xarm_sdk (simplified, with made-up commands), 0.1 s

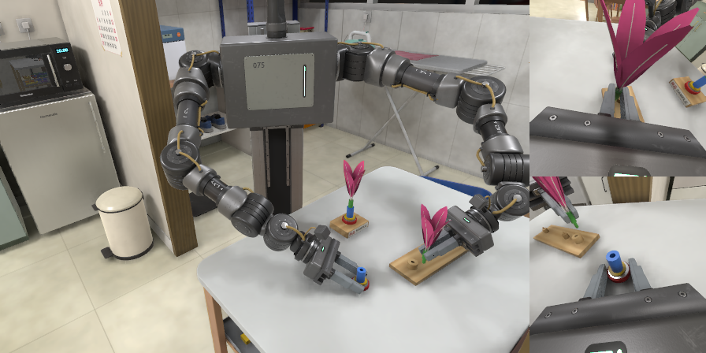R 658 128 795, 38 82 -42, 91 -42 0, 39. L 637 285 846, 15 -87 -47, -99 -17 0, 11. Base. Camera 1233 -89 1396, -88 2 -48, 5 100 -4
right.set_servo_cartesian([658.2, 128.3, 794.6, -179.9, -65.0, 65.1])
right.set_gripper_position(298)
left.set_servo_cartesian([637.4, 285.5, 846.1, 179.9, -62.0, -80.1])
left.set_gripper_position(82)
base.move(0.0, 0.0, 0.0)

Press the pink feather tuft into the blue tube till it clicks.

right.set_servo_cartesian([658.1, 128.1, 794.8, -179.8, -65.1, 65.0])
right.set_gripper_position(251)
left.set_servo_cartesian([642.4, 253.8, 857.9, 179.9, -61.9, -80.1])
left.set_gripper_position(1)
